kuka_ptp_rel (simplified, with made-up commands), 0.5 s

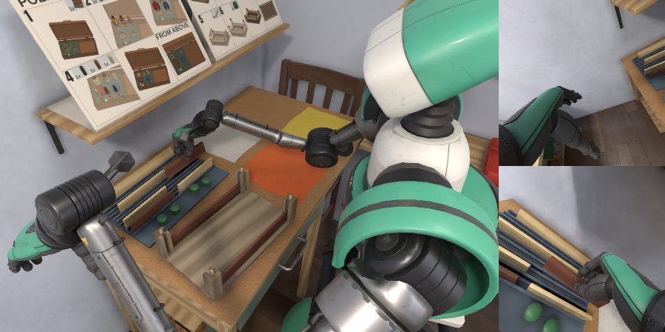R joints 37 16 -18 88 4 -79 31, 622 -218 894, 5 -1 -100, 97 -25 5, 2, tips 18 43 124, 23 61 127, 3 60 127, -12 61 122, -27 63 109. L joints 48 41 -6 108 43 -106 17, 522 322 1111, 0 0 -100, -100 0 0, 96, tips 15 12 123, 21 -106 124, 4 -106 125, -13 -107 122, -28 -104 102. Torso joints 284. Base. Camera 146 525 1585, 25 -72 -65, -94 -33 0

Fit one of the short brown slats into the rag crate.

R: PTP_REL {A1 -3.93, A2 2.46, A3 1.00, A4 7.41, A5 3.17, A6 0.47, A7 -3.07}
R: GRIP(0.0)
R: SET_middle({middle_x 0.3, middle_y -1.0, middle_z -1.3})
